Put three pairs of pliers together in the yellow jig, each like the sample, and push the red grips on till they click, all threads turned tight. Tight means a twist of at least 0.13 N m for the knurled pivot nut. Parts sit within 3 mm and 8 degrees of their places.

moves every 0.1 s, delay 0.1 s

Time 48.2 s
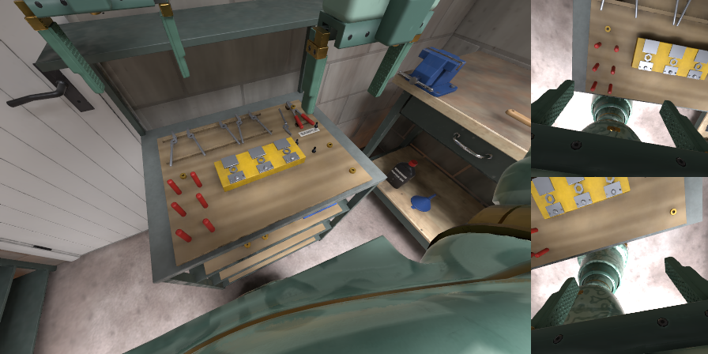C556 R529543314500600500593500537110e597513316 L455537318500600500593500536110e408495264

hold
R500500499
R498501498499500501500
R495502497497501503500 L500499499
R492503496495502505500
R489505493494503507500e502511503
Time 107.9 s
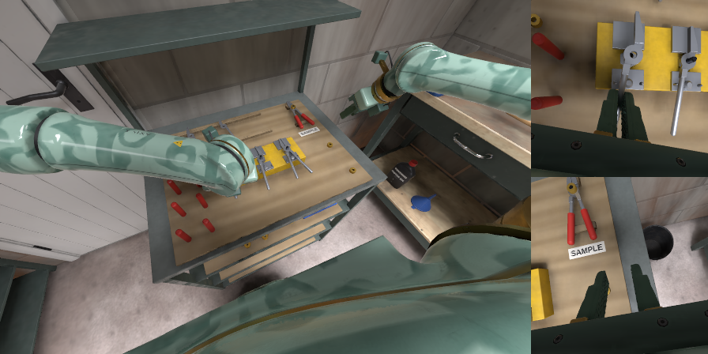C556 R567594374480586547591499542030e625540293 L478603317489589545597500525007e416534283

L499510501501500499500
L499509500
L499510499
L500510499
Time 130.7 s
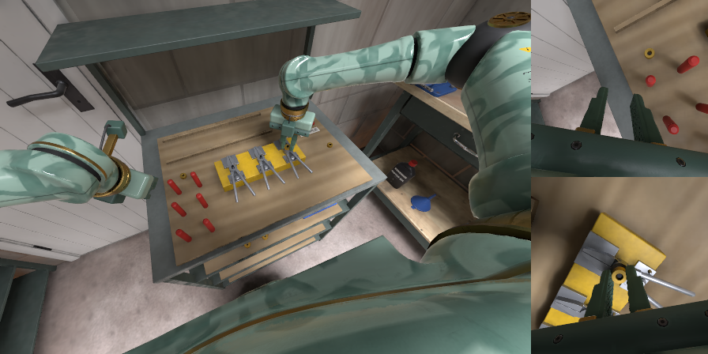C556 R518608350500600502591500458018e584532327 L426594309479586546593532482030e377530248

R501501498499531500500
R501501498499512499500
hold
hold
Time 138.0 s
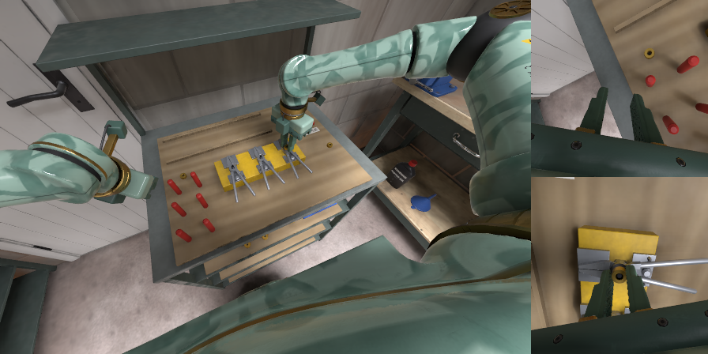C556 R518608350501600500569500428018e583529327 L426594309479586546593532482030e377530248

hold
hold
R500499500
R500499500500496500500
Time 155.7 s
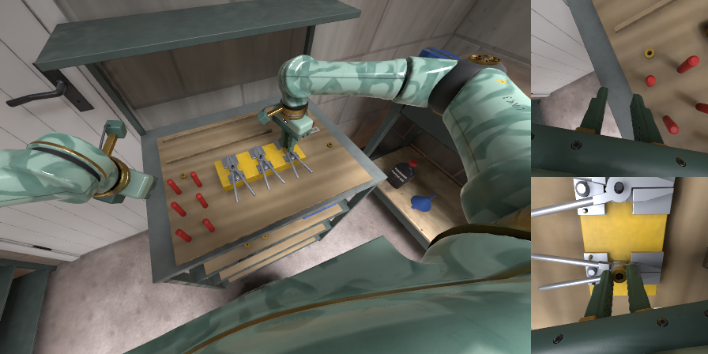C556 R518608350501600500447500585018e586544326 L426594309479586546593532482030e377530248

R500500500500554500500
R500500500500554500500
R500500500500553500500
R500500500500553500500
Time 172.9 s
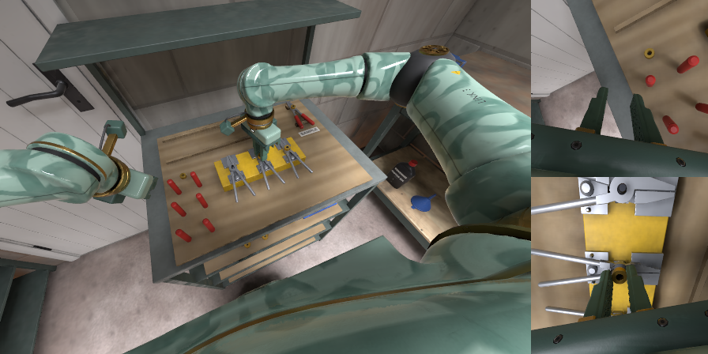C556 R497607340500600501436500577019e568543331 L426594309479586546593532482030e377530248

R500501500500540500500
R501501500500549500500
R501501499500550500500
R501501499500550500500
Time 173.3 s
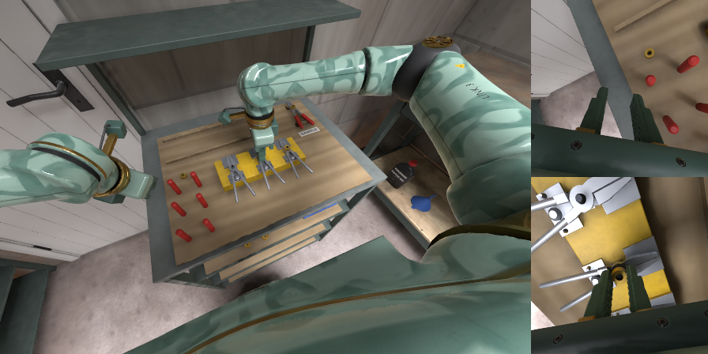C556 R497607340500600501485499599019e568540331 L426594309479586546593532482030e377530248

R501501499500549500500
R501501499500549500500
R501501499500550500500
R501501499500550500500
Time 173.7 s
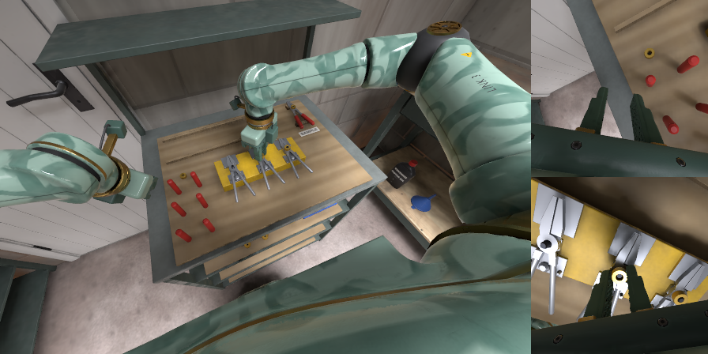C556 R497607340500600501554499584019e567535331 L426594309479586546593532482030e377530248

R501501499500550500500
R501501498499549500500
R501501498499549500500
R501501498500549500500e493486499
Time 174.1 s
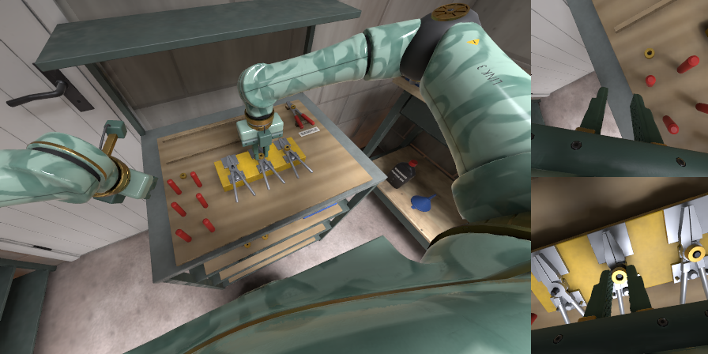C556 R497608340501600501596499527019e566531331 L426594309479586546593532482030e377530248

R501501498500549500500
R501501498499549500500
R500501498499546500500
R500501498500530500500
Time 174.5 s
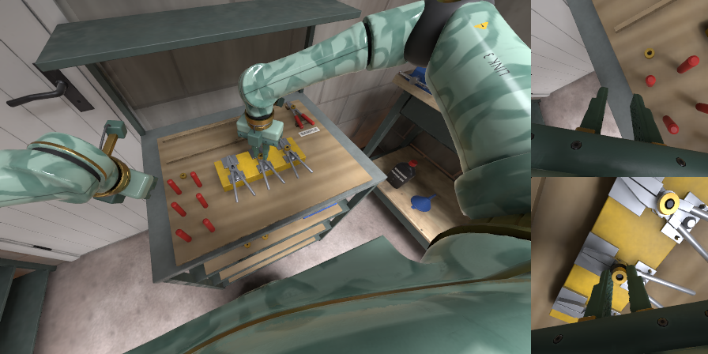C556 R497608340501600501591499458019e563525330 L426594309479586546593532482030e377530248

hold
hold
R501501498499500500500
R500501498499500500510
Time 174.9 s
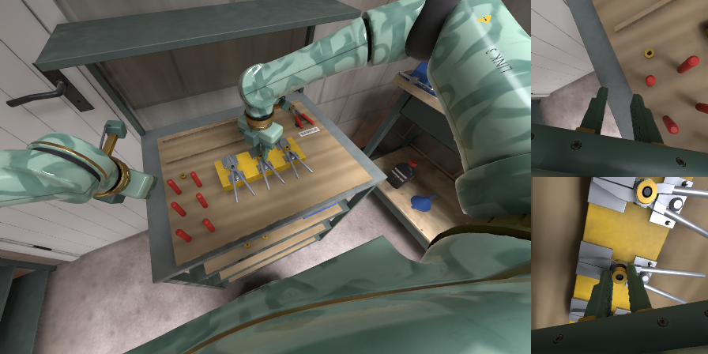C556 R497608340501600501582500442019e562523330 L426594309479586546593532482030e377530248

hold
hold
hold
R500499500500496500500
R501499500500478500500
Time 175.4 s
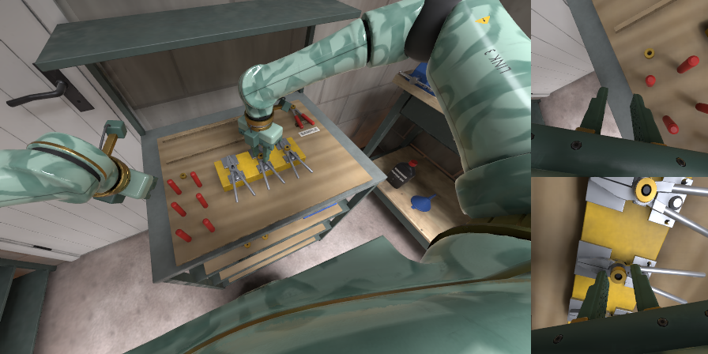C556 R497608340501600500581499442029e562523330 L426594309479586546593532482030e377530248

R501500500500458500500
R501500499500448500500
R500499499500447500500
R500499499500447499500
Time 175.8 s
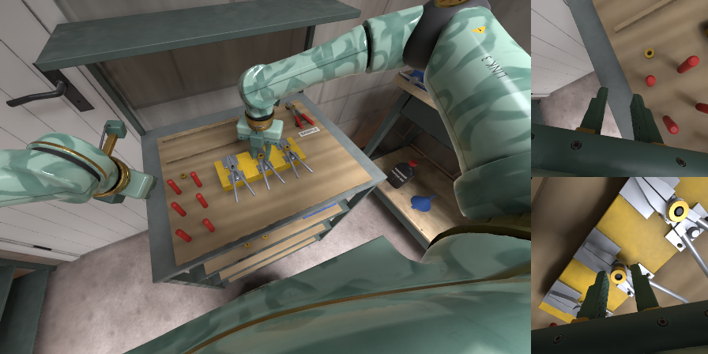C556 R497608340501600501599499489029e564527331 L426594309479586546593532482030e377530248

R500500500500446499500
R500500500500446500500
R501500500500447500500
R501500499500447500500
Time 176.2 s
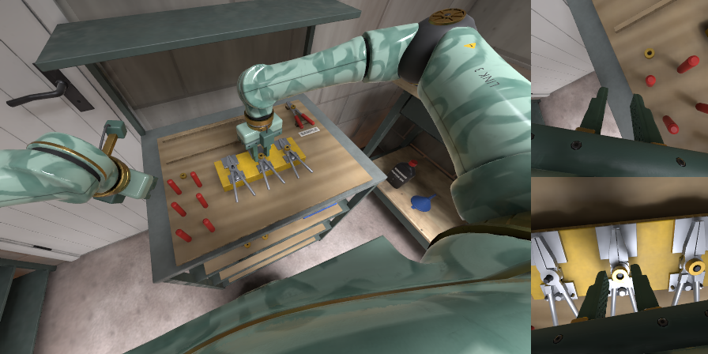C556 R497608340501600501578499562029e566533331 L426594309479586546593532482030e377530248

R500499499500446500500
R500499500500446500500
R500500500500447500500
R500500500500447500500
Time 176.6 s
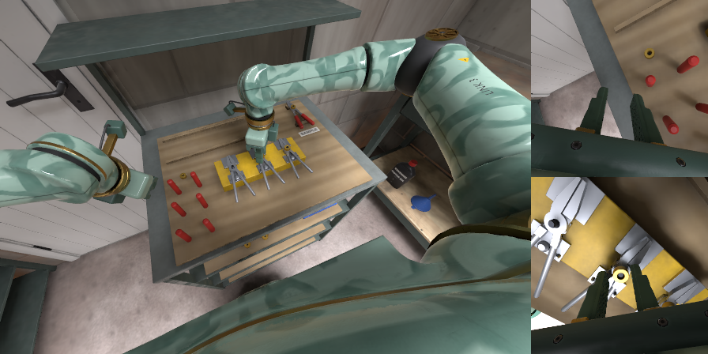C556 R497608340501600501511499599029e568538331 L426594309479586546593532482030e377530248

R500499499500447500500
R500499499500446500500
R500500499500446500500e500508499
R500500500500447500500
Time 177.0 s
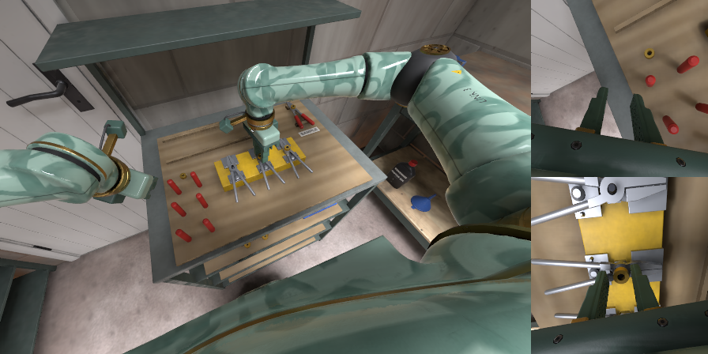C556 R497608340500600500438500578029e568543331 L426594309479586546593532482030e377530248

R500499500500447500500
R500499499500446500500
R500499499500446500500
R500500499500447500500
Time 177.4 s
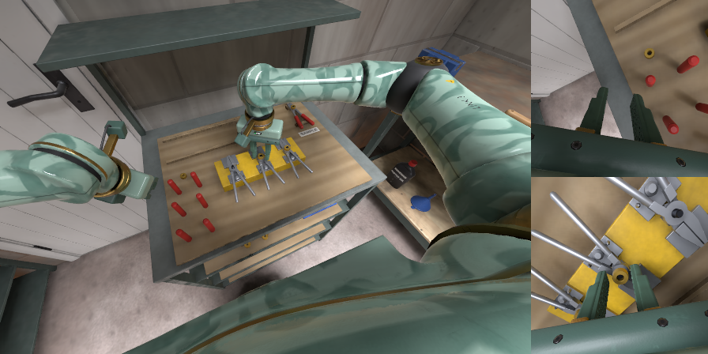C556 R497608340501600500401501511029e568547330 L426594309479586546593532482030e377530248

R500500500500447500500
R500500500500446500500
R500499500500446500500
R500499499500447500500
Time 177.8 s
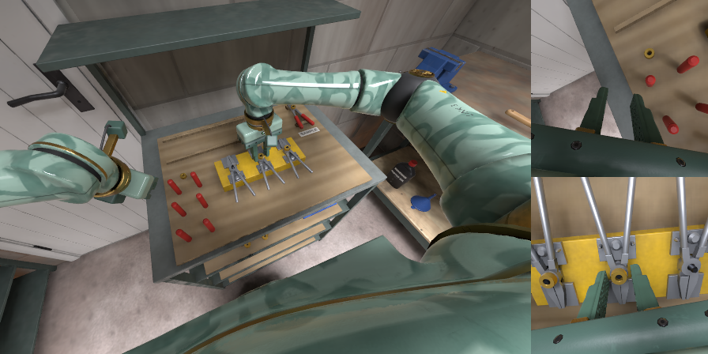C556 R497608340501600500422501438029e568552330 L426594309479586546593532482030e377530248

R501499499500447500500
R501499500500446500500
R500500500500450500500
R500500499500469500500
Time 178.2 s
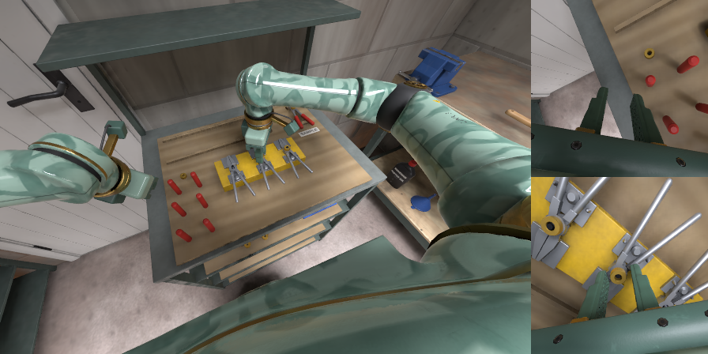C556 R497607340501600500489500401029e568557329 L426594309479586546593532482030e377530248

R500499499500488500500
hold
R500500500
hold
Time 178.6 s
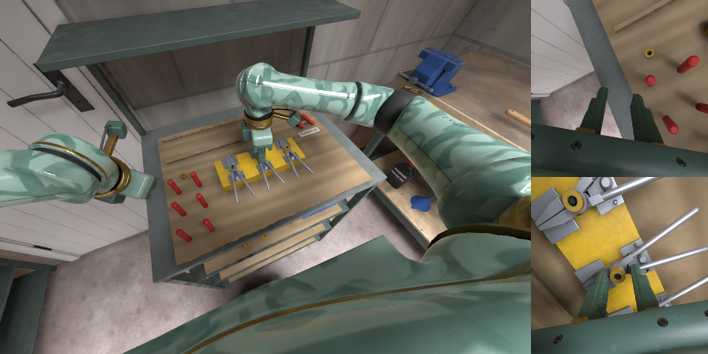C556 R497608340501600500517500402029e568558328 L426594309479586546593532482030e377530248

R500500501
R500499501500500501482
R501499501
hold
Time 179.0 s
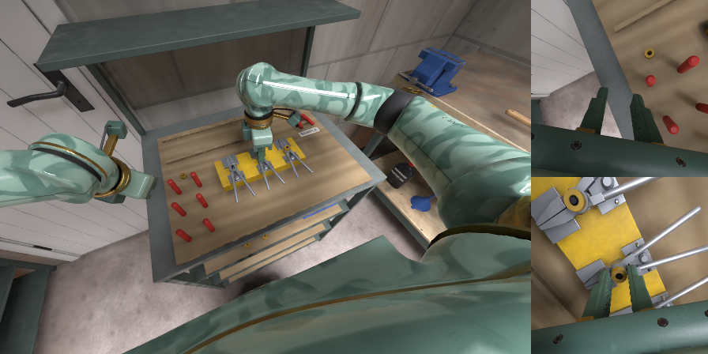C556 R497607340501600500517500401019e568559328 L426594309479586546593532482030e377530248

hold
R500500500500504500500
R500500500500522500500
R501500500500542500500
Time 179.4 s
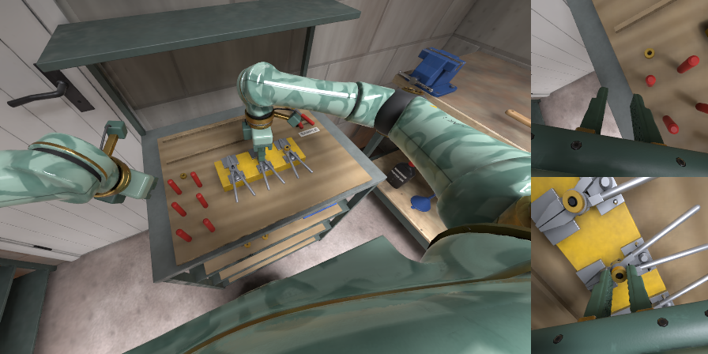C556 R497608340500600500512500401019e568559328 L426594309479586546593532482030e377530248

R501501500500552500500
R501501500501553499500
R501501500501554499500
R501501500500554500500
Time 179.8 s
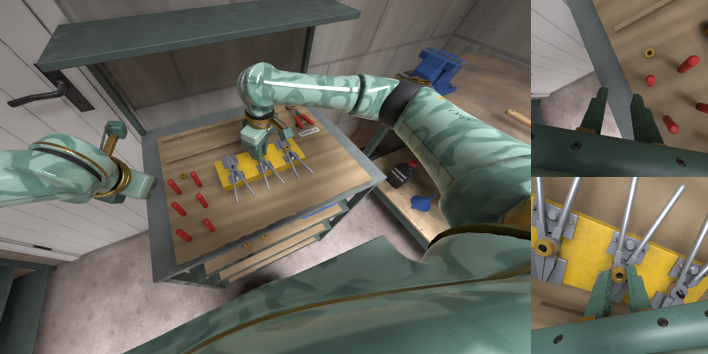C556 R497608341500600500442500419019e568554329 L426594309479586546593532482030e377530248

R501501500500553500500
R501501500500553499500
R501501500500554499500
R501501500500554499500
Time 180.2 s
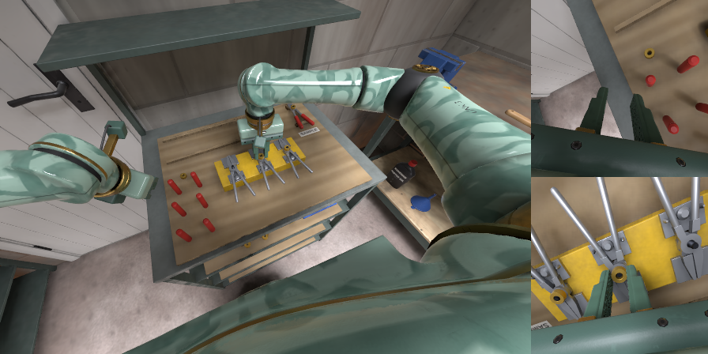C556 R497608341500600500401500484019e569549330 L426594309479586546593532482030e377530248

R501501500500553499500
R501501500500553499500
R501500500501554499500
R501500500501554500500
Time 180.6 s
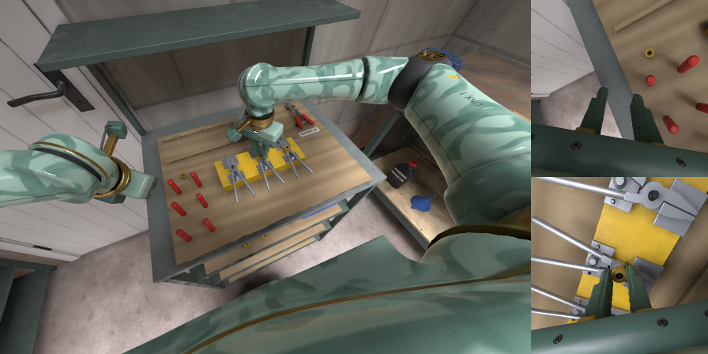C556 R497608341500600500419500559019e568545331 L426594309479586546593532482030e377530248

R500500499500553500500
R500500500500553500500
R500500500500554500500
R500500500500554500500
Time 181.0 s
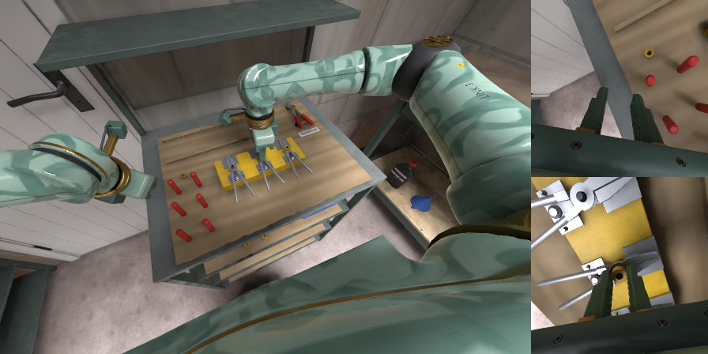C556 R497608341501600501484499599019e567540331 L426594309479586546593532482030e377530248

R500500500500554500500
R500500500500553500500
R500500500500553500500
R500500500501554500500
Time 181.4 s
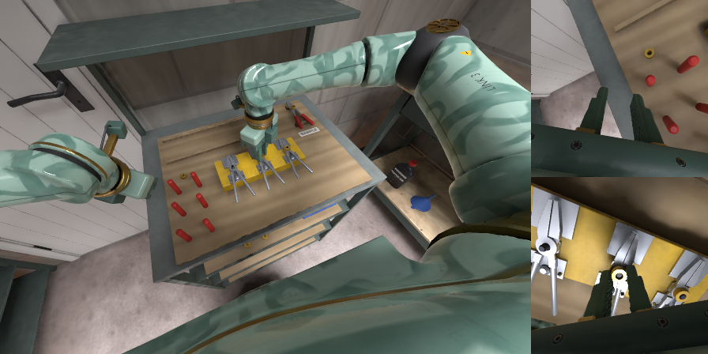C556 R497608341501600500558499581019e566535331 L426594309479586546593532482030e377530248

R500500500501554500500
R500500500500553500500
R500500500500553500500
R500500500501554500500
